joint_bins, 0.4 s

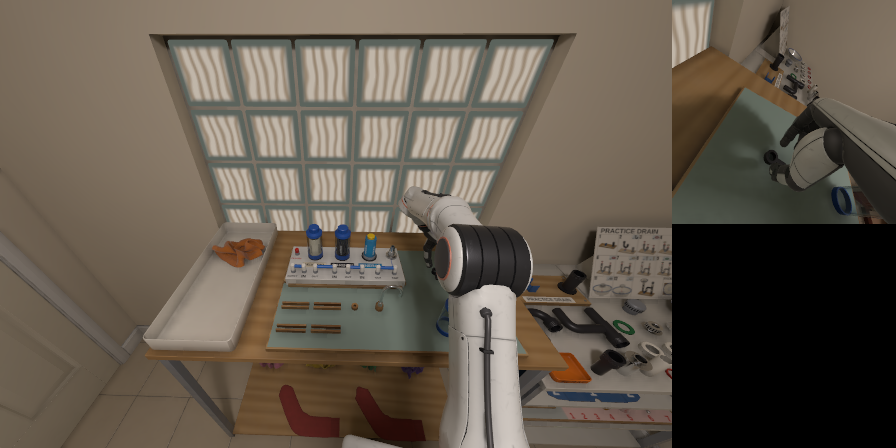R joints -5 37 77 -64 89 82, 710 -80 66, -2 0 -100, -1 -100 0, 21, tips 22 36 176, 22 96 178, 9 62 105, -14 57 94, -30 55 85. Torso joints 494. Base. Camera 29 173 697, 80 16 -58, 19 -98 0

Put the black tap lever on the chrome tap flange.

128 129 128 129 125 131 42 128 128 128 128 128 128 128 127 128 129 128 129 127 128 128 128 128 128 128
